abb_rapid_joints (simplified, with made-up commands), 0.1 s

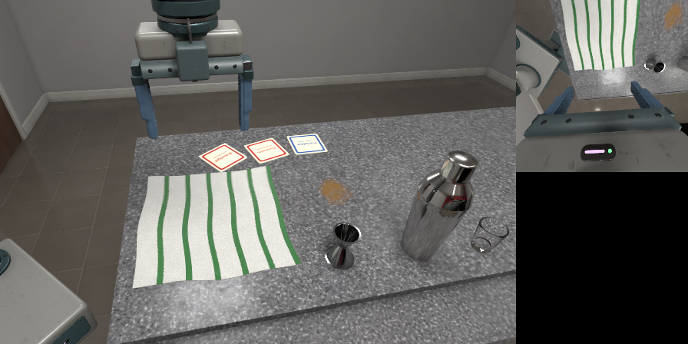R joints -47 16 9 65 -2 99 -80, 351 385 296, 0 1 -100, 71 70 1, 107. Torso joints 570. Camera 618 110 518, -41 66 -63, 83 55 3
MoveAbsJ [-46.8,16.2,8.5,64.5,-2.2,98.9,-80.0], v10, fine, tool0;
g_MoveTo 107.0;
Set_torso [569.7];

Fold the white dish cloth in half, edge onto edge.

MoveAbsJ [-47.5,17.3,8.8,66.1,-2.5,96.3,-78.5], v100, fine, tool0;
g_MoveTo 99.0;
